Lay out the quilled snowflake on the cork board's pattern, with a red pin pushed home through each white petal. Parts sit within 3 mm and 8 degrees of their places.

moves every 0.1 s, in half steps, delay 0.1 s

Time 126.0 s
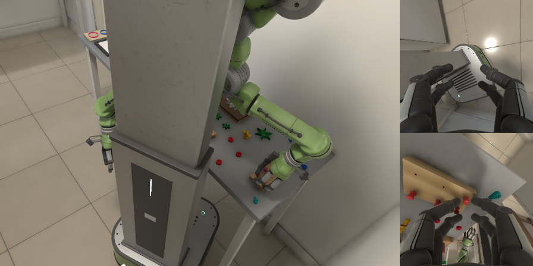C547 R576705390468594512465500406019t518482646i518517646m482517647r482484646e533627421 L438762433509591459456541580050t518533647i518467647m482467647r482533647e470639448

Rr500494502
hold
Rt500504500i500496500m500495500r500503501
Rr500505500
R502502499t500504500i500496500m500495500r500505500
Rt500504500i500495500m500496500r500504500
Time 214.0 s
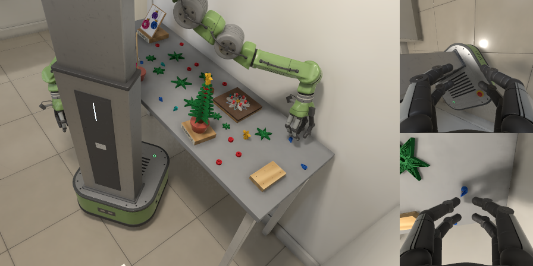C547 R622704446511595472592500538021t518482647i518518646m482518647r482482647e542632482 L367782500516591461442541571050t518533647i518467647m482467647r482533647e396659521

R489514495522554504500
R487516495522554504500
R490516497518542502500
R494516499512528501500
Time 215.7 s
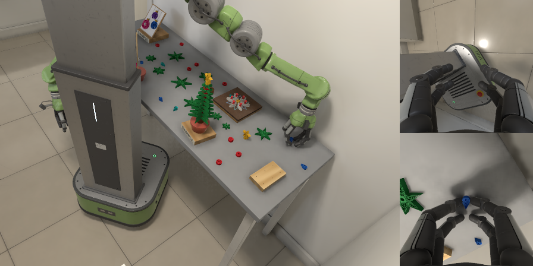C547 R619712445499599490600500492012t518486646i518515646m482511646r482489646e551624475 L367782500516591461442541571050t518533647i518467647m482467647r482533647e396659522

Rm500499500r500501500
R496500502
R496490502
R494476503500498500500
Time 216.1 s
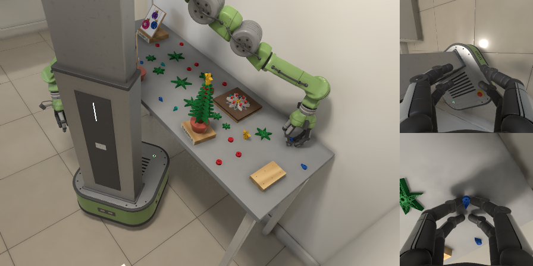C547 R619712445499599490600500492012t518486646i518514646m482510646r482490646e551624475 L367782500516591461442541571050t518533647i518467647m482467647r482533647e396659522

R490462505500494500500
R477458512500490500500
R456458526498476500500
R434462543498462500500e415542539 Le502502500
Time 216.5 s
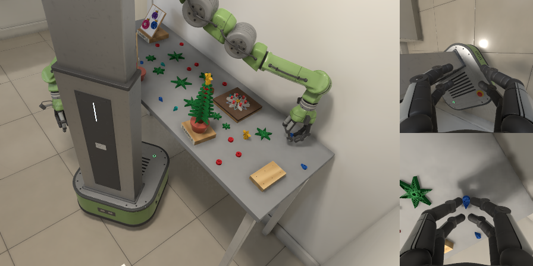C547 R617706446500599490600500496012t518486646i518514646m482510646r482490646e546628477 L367782500516591461442541571050t518533647i518467647m482467647r482533647e396659522

R421470558498452500500
R416476567498446500500
R417482571500444502500
R419488574502446504500
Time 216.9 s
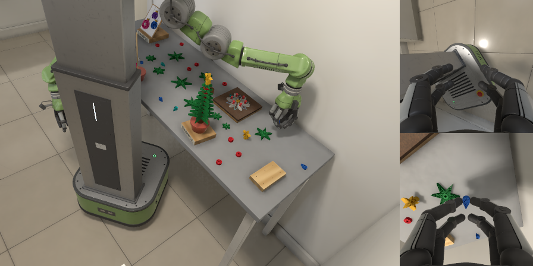C547 R602699457505599489596499529012t518486646i518514646m482510646r482490646e525637486 L367782500516591461442541571050t518533647i518467647m482467647r482533647e396659521

R419496578502450504500
R421504578502456502500
R434514567500466502500
R451524549500476502500
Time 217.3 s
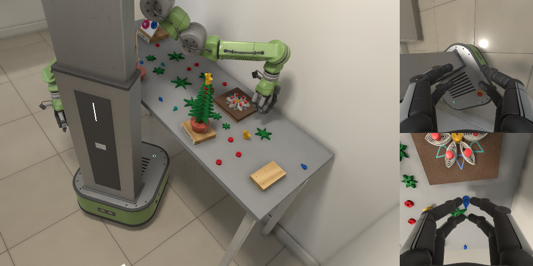C547 R585698474507599492579499561012t518486646i518514646m482510646r482490646e505641493 L367782500516591461442541571050t518533647i518467647m482467647r482533647e396659521

R473528527
R491528511502496502500
R500518502
hold
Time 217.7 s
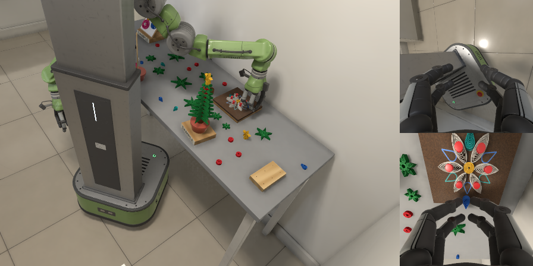C547 R578703480507599492572500569012t518486646i518514646m482510646r482490646e498643495 L367782500516591461442541571050t518533647i518467647m482467647r482533647e396659521

hold
hold
hold
hold
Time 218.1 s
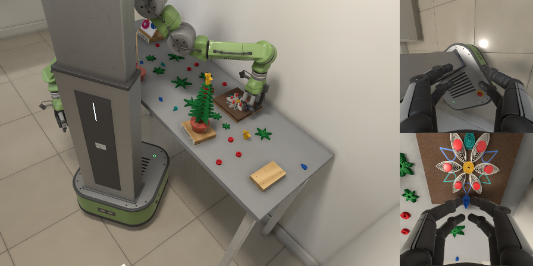C547 R579704480507599493572500570012t518486646i518514646m482510646r482490646e498643495 L367782500516591461442541571050t518533647i518467647m482467647r482533647e396659521

R500506502
R500510502
R500512502
R500512500
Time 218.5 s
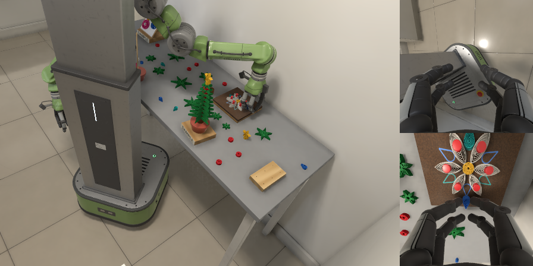C547 R579705481507600493572500569012t518486646i518514646m482510646r482490646e498644495 L367782500516591461442541571050t518533647i518467647m482467647r482533647e396659521

hold
hold
R500500500
hold
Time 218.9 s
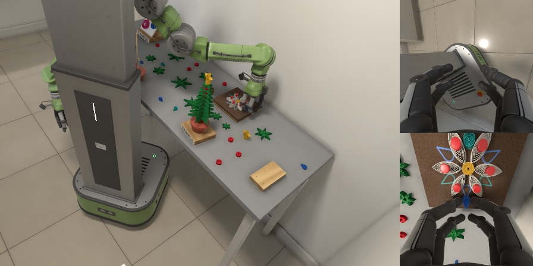C547 R579707481507599493572500569012t518486646i518514646m482510646r482490646e498644495 L367782500516591461442541571050t518533647i518467647m482467647r482533647e396659521

hold
Rt500501500i500499500
Rt500499500i500501500m500501500r500499500
Rt500498500i500501500m500502500r500498500
Rt500498500i500502500m500503500r500497500
